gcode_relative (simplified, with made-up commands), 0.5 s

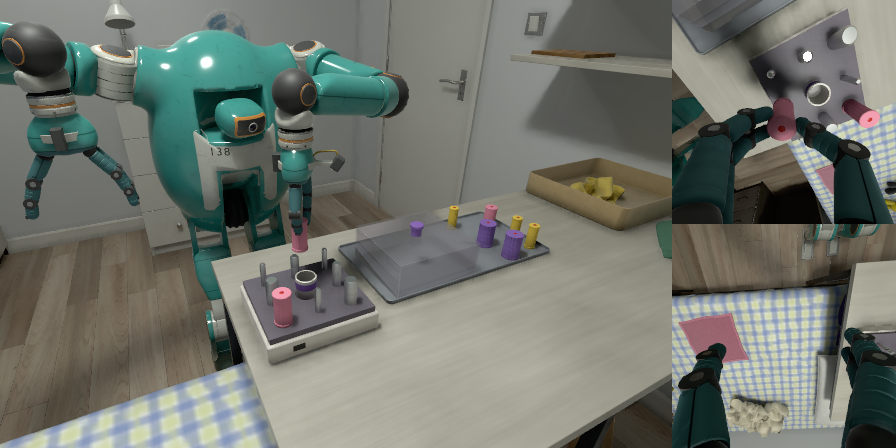R 377 -311 1034, 0 0 -100, 0 100 0, 126, tips 0 -75 146, 12 74 147, -12 74 147. L 477 32 970, 0 0 -100, 89 -46 0, 23, tips 0 20 145, 12 -20 146, -12 -21 146. Base. Camera 1099 -186 1310, -80 38 -46, 43 91 0

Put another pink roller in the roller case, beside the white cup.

T2 G91 G1 X2.2 Y-12.0 Z-2.5 A0.2 B-0.2 C-0.5 S8.2
